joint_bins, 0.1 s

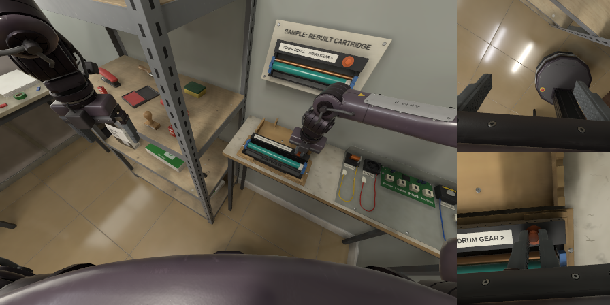R joints 95 49 -109 94 -71 -10 -16, 538 -285 904, 18 -11 -98, -49 -87 0, 12. L joints -21 131 30 114 -75 35 137, 427 314 1113, 0 0 -100, 0 -100 0, 110. Torso joints 749. Base. Camera 131 0 1451, 59 0 -81, 1 -100 0

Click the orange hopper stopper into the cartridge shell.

128 127 128 128 128 128 128 63 128 128 128 128 128 128 128 255 128 128 128 128
